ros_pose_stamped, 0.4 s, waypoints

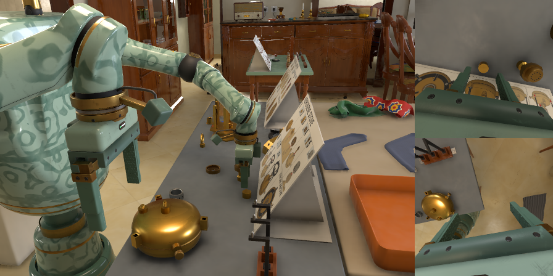R 391 -370 316, 1 0 -100, -1 -100 0, 110. L 529 155 64, 0 0 -100, 0 100 0, 56. Base. Camera 604 -757 571, -18 91 -38, 98 18 -4
right_pose: {position: {x: 0.3910, y: -0.3701, z: 0.3165}, orientation: {x: -1.000, y: 0.004, z: -0.004, w: 0.000}}
right_gripper: {position: 0.1100}
left_pose: {position: {x: 0.5288, y: 0.1547, z: 0.0639}, orientation: {x: 0.002, y: 1.000, z: 0.002, w: 0.002}}
left_gripper: {position: 0.0561}
base: {forward: 0.0000, left: 0.0000, turn_left: 0.000}

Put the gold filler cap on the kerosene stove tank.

left_pose: {position: {x: 0.5305, y: 0.1550, z: 0.0498}, orientation: {x: 0.002, y: 1.000, z: 0.002, w: 0.002}}
base: {forward: 0.0000, left: -0.0001, turn_left: 0.000}
